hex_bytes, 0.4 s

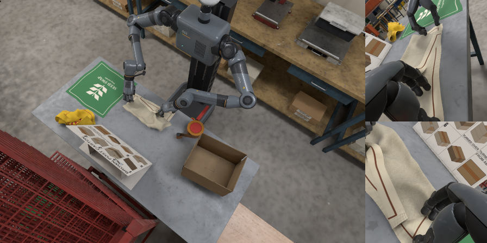R -258 1278 763, 1 100 0, -18 0 -98, 38, tips 17 19 124, 26 74 124, 6 74 124, -15 74 121. L -14 1282 657, 0 100 1, 100 0 2, 51, tips 17 -13 123, 27 -80 125, 6 -80 124, -16 -80 121. Base. Camera 1299, 6 91 42, 100 -7 0

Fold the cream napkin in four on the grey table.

8017FC82580080080099B800800800800800800800800800800800800800800800800800800798800800800800800800800800800800800800800800800
